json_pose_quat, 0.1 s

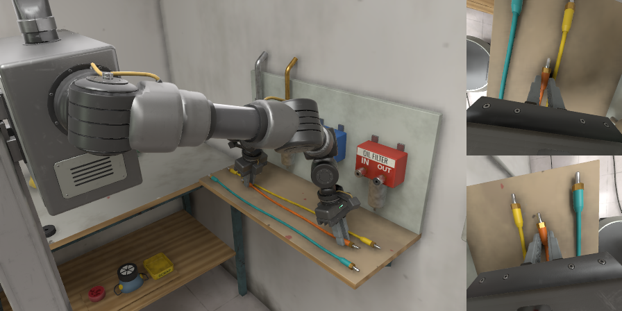R 625 -265 15, 10 -27 -96, -99 -15 -6, 14. L 611 155 19, 6 29 -96, 100 3 7, 14. Camera -71 -828 720, 48 76 -44, 82 -56 -7
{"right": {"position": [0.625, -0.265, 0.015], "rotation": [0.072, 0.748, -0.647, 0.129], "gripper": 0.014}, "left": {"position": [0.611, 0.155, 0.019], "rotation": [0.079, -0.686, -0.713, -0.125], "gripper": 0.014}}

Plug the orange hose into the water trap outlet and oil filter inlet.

{"right": {"position": [0.626, -0.265, 0.014], "rotation": [0.073, 0.748, -0.647, 0.128], "gripper": 0.000}, "left": {"position": [0.608, 0.155, 0.013], "rotation": [0.084, -0.688, -0.711, -0.119], "gripper": 0.000}}
